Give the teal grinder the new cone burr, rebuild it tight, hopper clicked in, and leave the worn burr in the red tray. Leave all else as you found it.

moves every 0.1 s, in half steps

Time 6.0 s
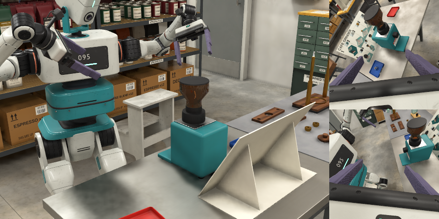C521 R439582570555557561546541421128e347592549 L532599653506562422411539524128e495606752

hold
B500500504
B502500514
B504500528
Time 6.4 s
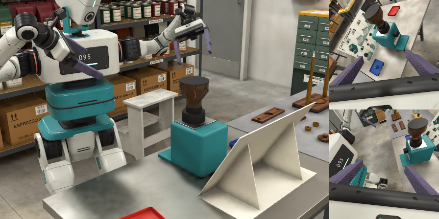C521 R441582571554556563548541422128e349592548 L532599656508562422411539522128e493606753

L502500501 B505500541
R502500501 L501500503 B506500553
B507501562
R502500501 B509501568
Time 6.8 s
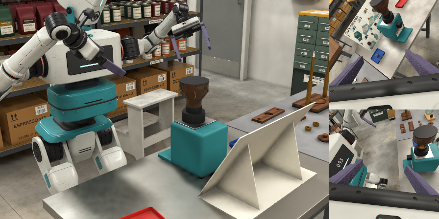C521 R459582576542556571560541432128e369592539 L534599676522562425408539506128e480606764

B509500571
L500500500 B509500572
B508501571
B508501566
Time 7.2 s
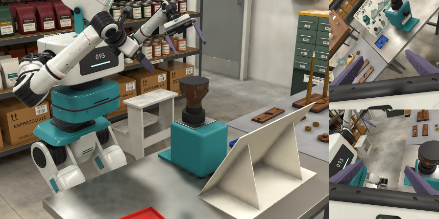C521 R479582587526557578574541446128e400592531 L530599701537562431409539486128e459606775

B507500559
B506500549
B505500537
B503500524
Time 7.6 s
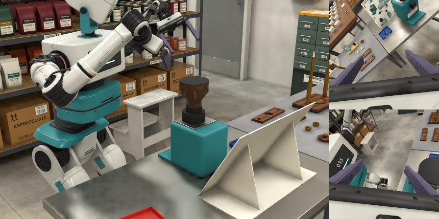C521 R490582596515557581581541457128e422592530 L526599715547562437412539474128e443606780

L501500498 B501500510
R497500497 L500500496
R499500497
hold
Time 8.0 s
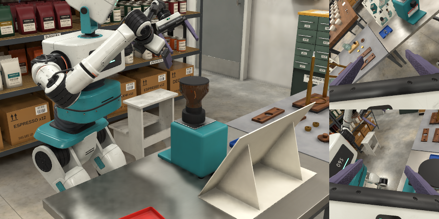C521 R491582596514557581581541458128e424592530 L525599716547562437412539473128e441606780

hold
hold
hold
R506502496496506499500
R514506492495514496500
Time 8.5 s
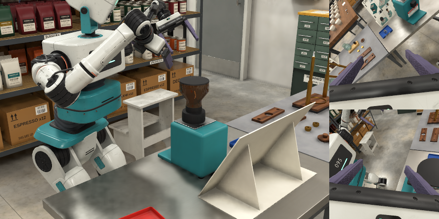C521 R492582596517558580580539454128e424592529 L525599716547562437412539473128e441606780

R519510488491524495500
R523514483489530494500
R526512482488532493500
R528512481488532493500
